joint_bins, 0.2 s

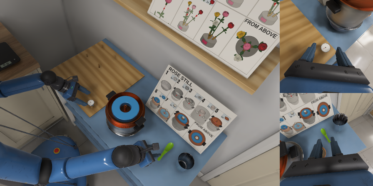R joints 18 9 106 14 -73 162, 612 -340 186, 69 1 -72, 1 -100 0, 30. L joints -11 -24 123 15 -57 159, 417 101 105, 61 -34 -72, -49 -87 0, 66. Torso joints 754. Base. Camera 389 -522 1050, 28 47 -83, 90 -42 6

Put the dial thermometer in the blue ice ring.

128 128 128 128 128 128 81 128 128 128 128 128 128 180 128 128 128 128
